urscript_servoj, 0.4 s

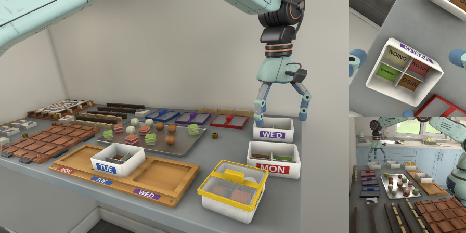R joints 15 53 53 2 68 -124, 626 -172 928, -2 0 -100, -32 95 1, 111, tips 0 -63 147, 55 32 147, -55 32 147. Torso joints 279. Base. Camera 63 -368 1146, 66 67 -34, 68 -73 -11
servoj([0.2626, 0.9183, 0.9255, 0.0357, 1.1845, -2.1680])
rq_move(56)
set_thumb([0.000, -0.063, 0.147])
set_index([0.055, 0.032, 0.147])
set_middle([-0.055, 0.032, 0.147])
set_torso([0.279])
set_base([0.000, 0.000, 0.0000])

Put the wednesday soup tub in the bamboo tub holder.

servoj([0.2660, 0.9490, 0.8723, 0.0346, 1.1982, -2.1696])
rq_move(55)
set_base([0.000, 0.000, -0.0001])
